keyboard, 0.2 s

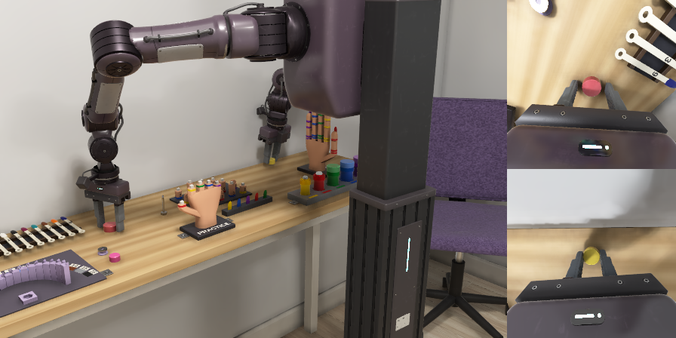R 53 575 1847, -14 98 13, 70 1 71, 30. L -375 589 1336, 0 100 0, -89 0 46, 52. Base. Camera 1364, 0 31 95, 100 1 0

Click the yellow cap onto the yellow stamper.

R> d9 r14 s31 q4 x11
